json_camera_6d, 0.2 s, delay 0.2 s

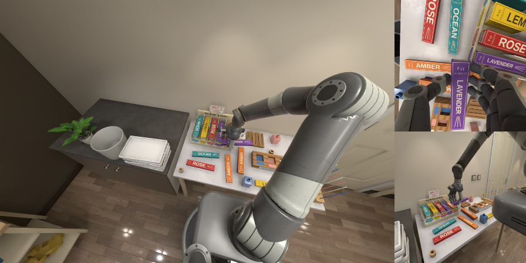R 214 66 911, -5 55 84, 2 -84 55, 37, tips 0 -32 176, 30 29 178, 0 29 178, -30 29 178. Base. Camera 950, 0 -61 -79
{"arm": {"position": [0.214, 0.066, 0.911], "rotation": [-0.998, -0.044, -0.036, 0.017, -0.837, 0.547], "gripper": 0.037, "thumb": [0.000, -0.032, 0.176], "index": [0.030, 0.029, 0.178], "middle": [0.000, 0.029, 0.178], "ring": [-0.030, 0.029, 0.178]}, "base": [0.000, 0.000, 0.000]}

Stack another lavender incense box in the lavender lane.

{"arm": {"position": [0.196, 0.030, 0.939], "rotation": [-0.762, 0.475, -0.440, -0.640, -0.653, 0.404], "gripper": 0.023, "thumb": [0.000, -0.024, 0.174], "index": [0.030, 0.026, 0.178], "middle": [0.000, 0.025, 0.177], "ring": [-0.030, 0.025, 0.177]}, "base": [0.000, 0.000, 0.000]}
